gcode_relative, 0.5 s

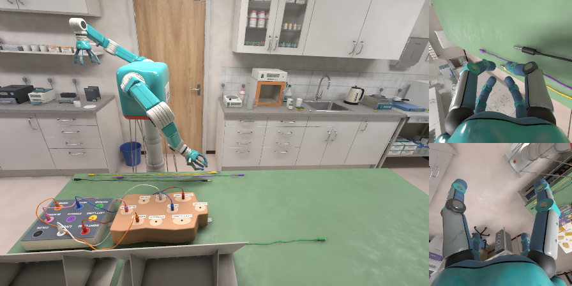R 398 -125 1448, -1 0 -100, 0 100 0, 126, tips 0 -73 123, 72 0 123, 0 72 123, -72 0 123. L -364 371 952, -75 4 -66, 50 68 -53, 27, tips 0 20 123, 20 0 123, 0 -20 123, -20 0 123. Base. Camera -309 1350 1625, -10 -88 -47, -100 9 5

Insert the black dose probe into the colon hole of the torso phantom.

T2 G91 G1 X-6.4 Y15.4 Z-59.5 A0.2 B-0.3 C2.0 S27.5
